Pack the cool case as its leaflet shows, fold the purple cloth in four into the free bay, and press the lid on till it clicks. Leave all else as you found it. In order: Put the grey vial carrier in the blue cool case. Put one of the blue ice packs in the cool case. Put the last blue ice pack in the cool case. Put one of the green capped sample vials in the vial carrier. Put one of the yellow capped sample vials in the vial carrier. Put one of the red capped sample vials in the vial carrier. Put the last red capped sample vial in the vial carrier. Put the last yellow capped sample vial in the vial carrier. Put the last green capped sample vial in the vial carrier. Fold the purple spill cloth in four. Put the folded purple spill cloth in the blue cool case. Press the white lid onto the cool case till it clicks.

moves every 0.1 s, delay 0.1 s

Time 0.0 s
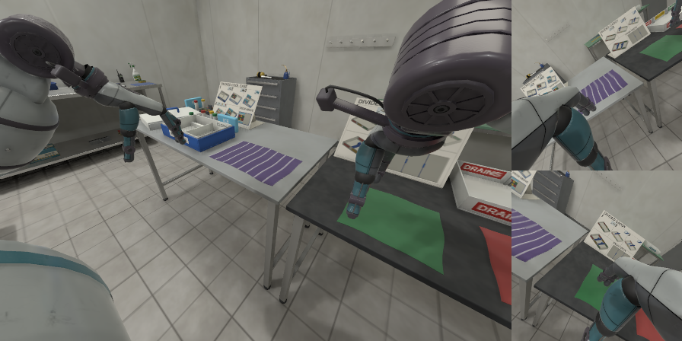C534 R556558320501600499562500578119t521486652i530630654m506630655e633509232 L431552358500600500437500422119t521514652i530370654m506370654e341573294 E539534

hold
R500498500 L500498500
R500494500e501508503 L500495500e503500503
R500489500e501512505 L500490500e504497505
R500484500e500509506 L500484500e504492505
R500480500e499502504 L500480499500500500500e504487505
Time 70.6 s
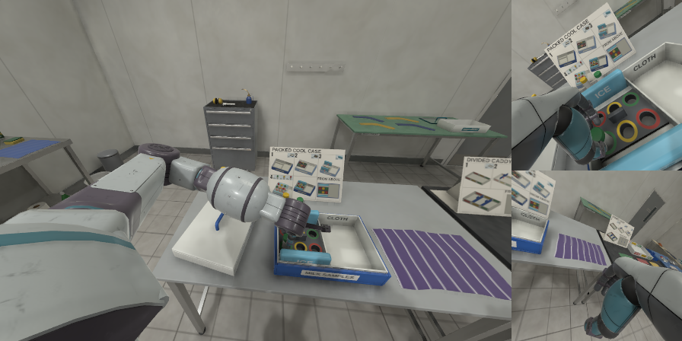C534 R643618237500600500562500578060t522518653i530598655m506598655e620539103 L531649356499600495492495400036t521472653i530415655m505415654e422571366 E539534

L500490500
L499480501i500499500m500498500
L501475514t500504500i500494500m500494500
L503478529t500506500i500492500m500492500
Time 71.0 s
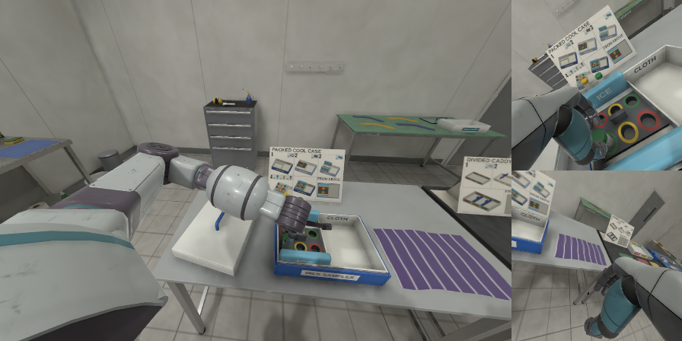C534 R643618237500600500562500578060t522518653i530598655m506598655e620539103 L531645357499600495492495400037t521472653i530415655m505414655e421570366 E539534

L506484545e494485501
L506491553501500500500t500502500e495487501
L507495557e497491501
L507498557502500500500e499495501
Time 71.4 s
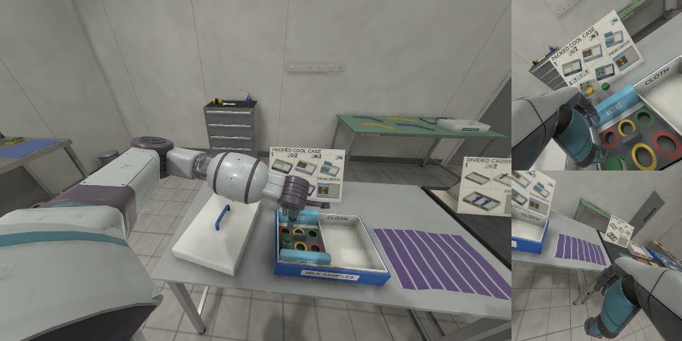C534 R643618237500600500562500578060t522518653i530598655m506598655e620539103 L532638369499600495492495400050t521477653i530407655m505407655e419565367 E539534

L507497557502500499500e502496501
L507497557e504496501
L507499557502500499500e506498502
L507501555503500499500e509499503
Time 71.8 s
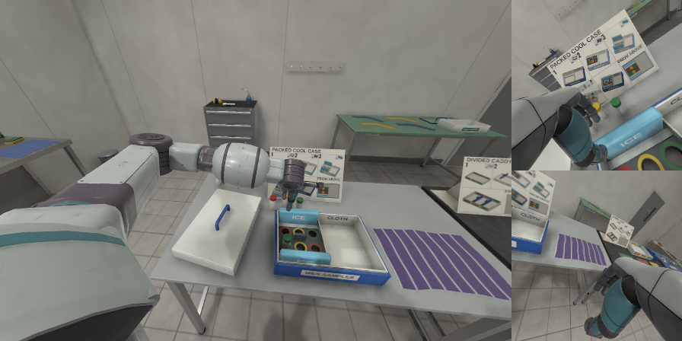C534 R643618237500600500562500578060t522518653i530598655m506598655e620539103 L535637395499600496492496400050t521477653i530407655m505406655e420563367 E539534

L506503549e509501503
L505503542e509501502
L504505532502500499500
L503509523
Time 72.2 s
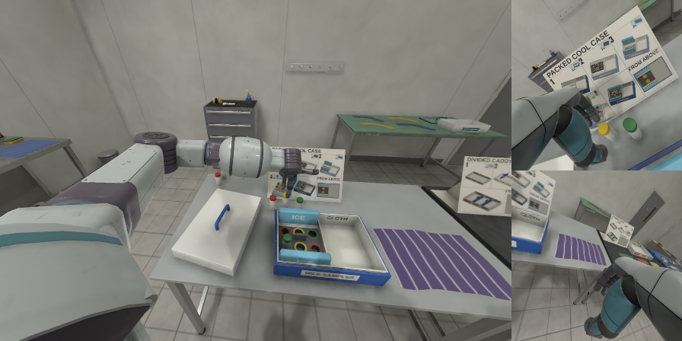C534 R643617237500600500562500578060t522518653i530598655m506598655e619539102 L537637415499600498492498400050t521477653i530407655m505406655e423562368 E539534

L502509512
L501504505
hold
hold
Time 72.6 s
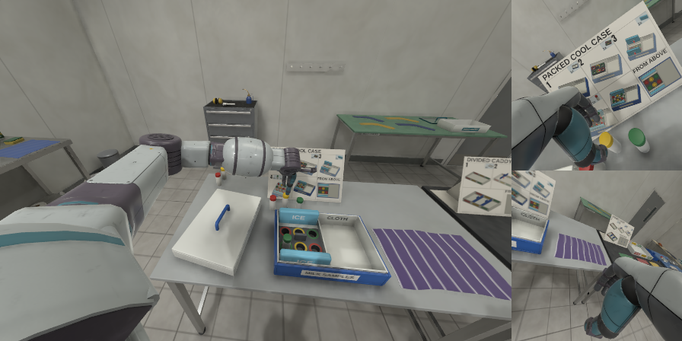C534 R643618237500600500562500578060t522518653i530598655m506598655e620539102 L538640422500600499491499400050t521477653i530407655m505406655e426564369 E539534

hold
hold
L500508500
L500516499
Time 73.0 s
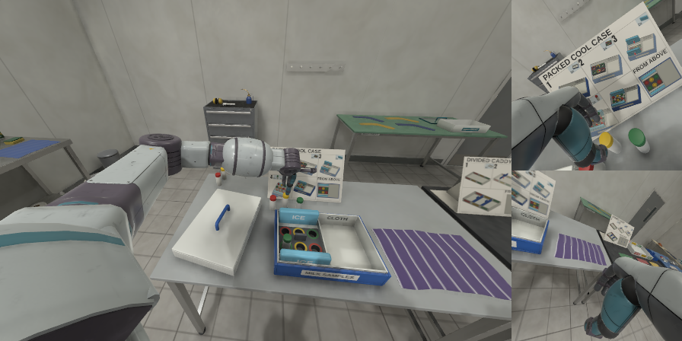C534 R643618237500600500562500578060t522518653i530598655m506598655e620539103 L538640422500600500491500400050t521477653i530407655m505406655e426564369 E539534

L500522499
L501521500
L501519500e504505500
L500516499
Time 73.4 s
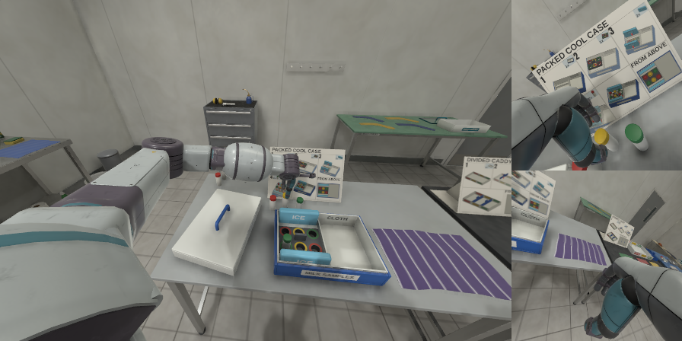C534 R643618237500600500562500578060t522518653i530598655m506598655e620539103 L538647422500600500491500400050t521477653i530407655m505406655e427567368 E539534

L500509500
hold
hold
hold
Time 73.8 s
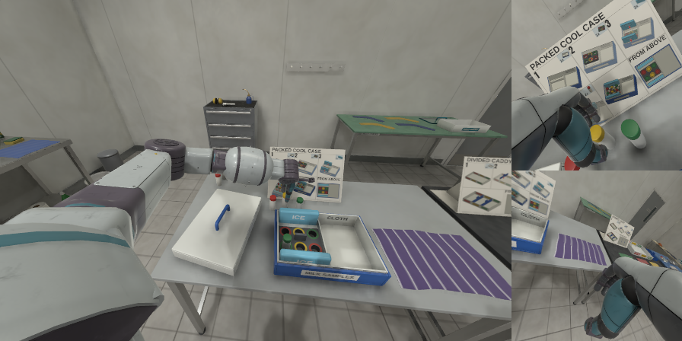C534 R643617237500600500562500578060t522518653i530598655m506598655e619539103 L538652421500600499491499400050t521477653i530407655m505406655e427568368 E539534

hold
Lt500498500i500502500m501502500
Lt500495500i500506500m501505500
Lm500505500
Lt500496500i500506500m500505500
Lt500497500i500506500m500505500
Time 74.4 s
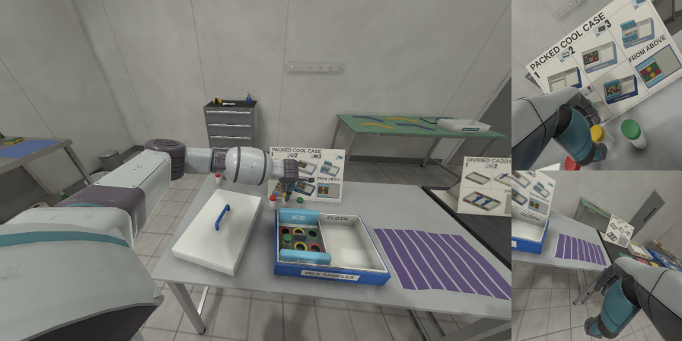C534 R643618237500600500562500578060t522518653i530598655m506598655e620539103 L538651421500600500491500400042t521473653i530412655m506411655e427568368 E539534

Lt500497500i500506500m500505500
Lt500497500i500506500m500505500
Lt500497500i500506500m500505500
Lt500497500i500506500m500505500
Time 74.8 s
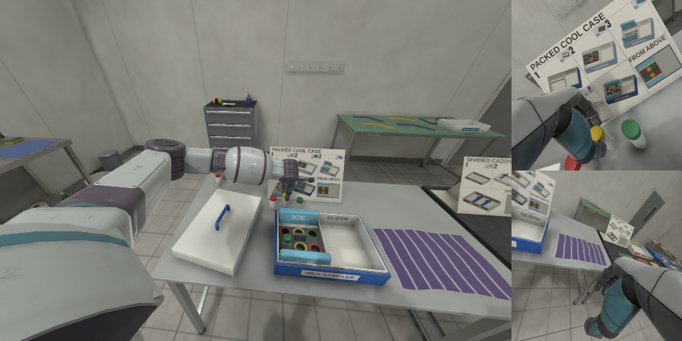C534 R643618237500600500562500578060t522518653i530598655m506598655e620539103 L538651421500600500491500400031t521470653i530419655m506417655e427568368 E539534

Lt500500501i500501500m500505500
Lt500501500m500505500
Lt500498500i500503500m500501500
Lt500493499i500506499m500501499
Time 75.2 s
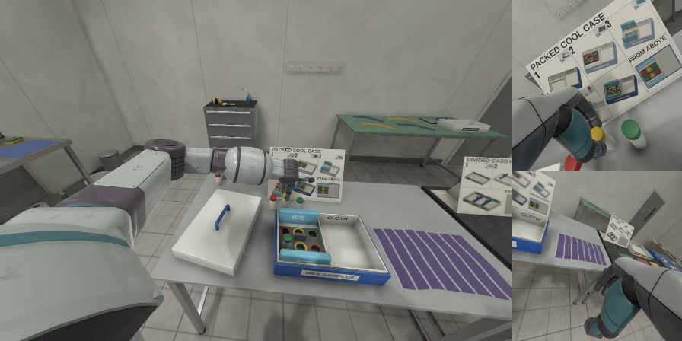C534 R643618237500600500562500578060t522518653i530598655m506598655e620539103 L538651421500600500491500400028t521470654i530422655m506422655e427568368 E539534

Lt501489498i500508498m500501499
L500498500m500502499
L500487500t501489498i499507498m500504499
L501473499
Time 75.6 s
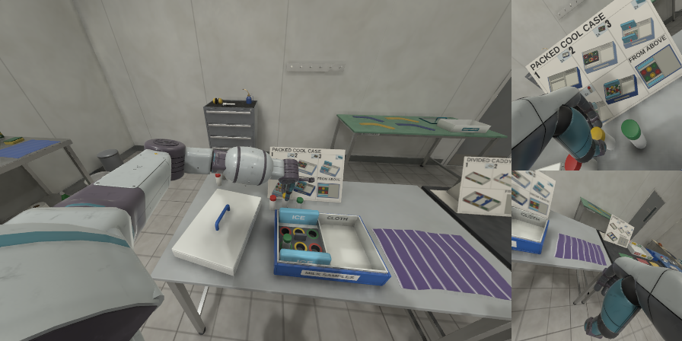C534 R643618237500600500562500578060t522518653i530598655m506598655e620539103 L538651421500600500491500400025t521468653i530424655m506422655e427568368 E539534

L503458495i499508498
L504451488e496480502
L506447482t501488497i500509497e497478502
L506448477t501487497i500510497m500504498e498479502
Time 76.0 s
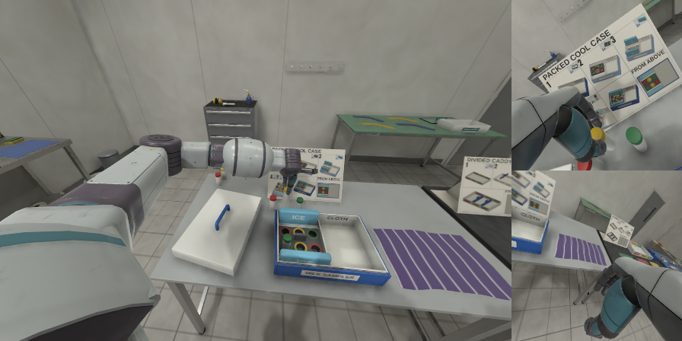C534 R643617237500600500562500578060t522518653i530598655m506598655e620539102 L539637419500600500491500400025t521468653i529423655m506423655e425563369 E539534

L506458466t501486497e499485502
L506468456e500489502
L505480447e503494501
L505486443e505497501
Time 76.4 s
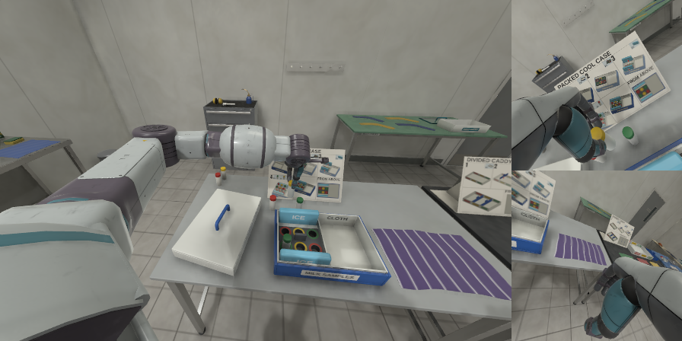C534 R643618237500600500562500578060t522518653i530598655m506598655e620539102 L542619407500600500491500400024t521468653i530424655m505423654e424556369 E539534

L504494441e508500501
L504499441e511503502
L504504441e514505503
L504509442e518507503
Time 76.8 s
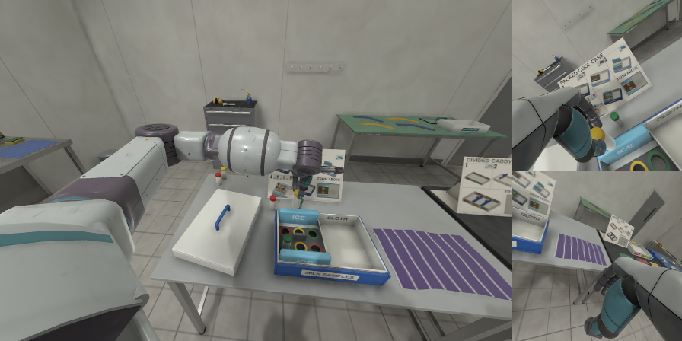C534 R643618237500600500562500578060t522518653i530598655m506598655e620539103 L544616384501600501492501400024t521468653i530424655m505423654e427556370 E539534

L503515448
L503519456
L502526465
L502528474
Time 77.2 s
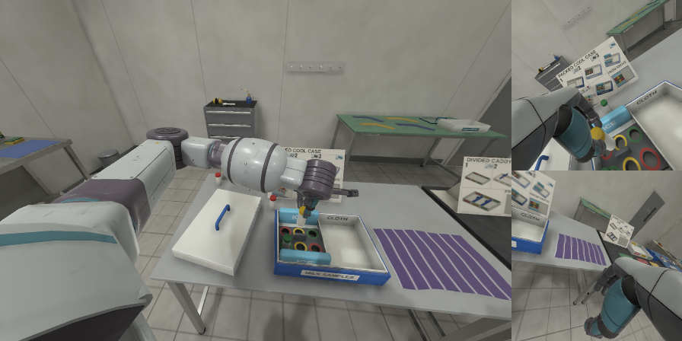C534 R643618237500600500562500578060t522518653i530598655m506598655e620539103 L545621363500600500492500400024t521468653i530424655m505423654e433560371 E539534

L501531483e509514499
L501533489e507514499
L500531494e504513498
L500526497
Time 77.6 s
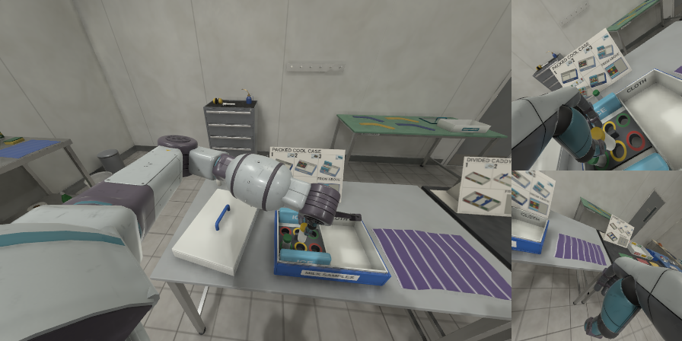C534 R643618237500600500562500578060t522518653i530598655m506598655e620539103 L546633355500600500492500400024t521468653i530424655m505423654e437566370 E539534

L500514499
L500506500
hold
hold
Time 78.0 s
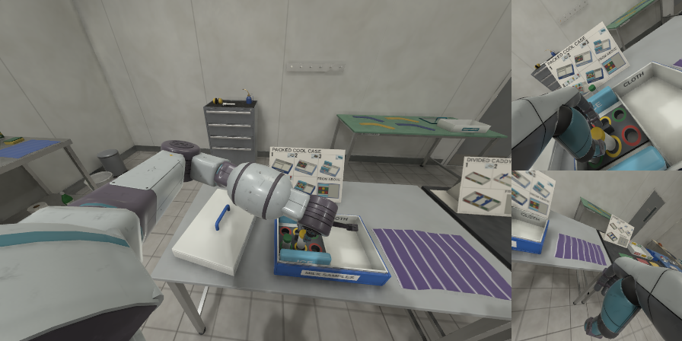C534 R643618237500600500562500578060t522518653i530598655m506598655e620539103 L546640354500600500492500400024t521468653i530424655m505423654e438570370 E539534

hold
L500503502497501500500
L500505504495501500500
L500509504495501500500
L500511502
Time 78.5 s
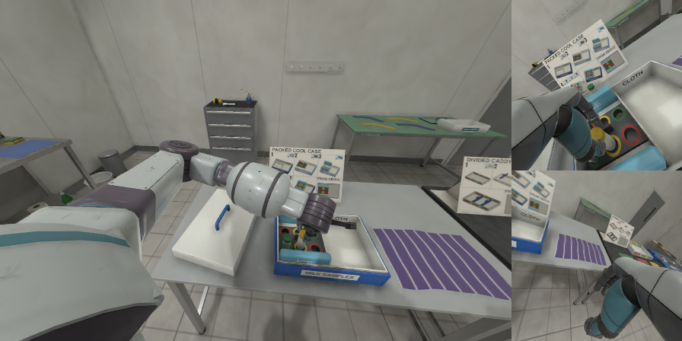C534 R643618237500600500562500578060t522518653i530598655m506598655e620539103 L546641355500600496491496401024t521468653i530424655m505423654e436570370 E539534

L500513500
L500514499
L500515500
L500514500e502504499
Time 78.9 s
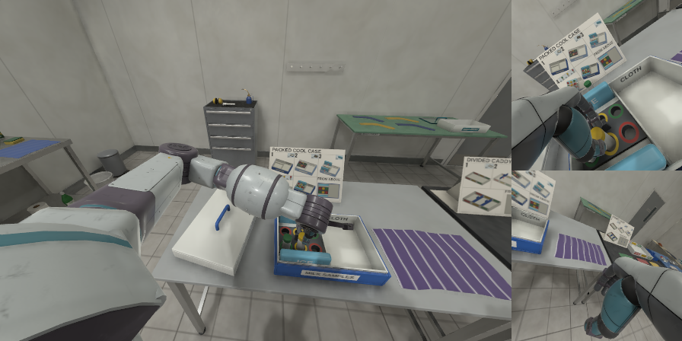C534 R643618237500600500562500578060t522518653i530598655m506598655e620539103 L546646355500600494490494401024t521468653i530424655m505423654e436572369 E539534

L500508500
hold
hold
hold
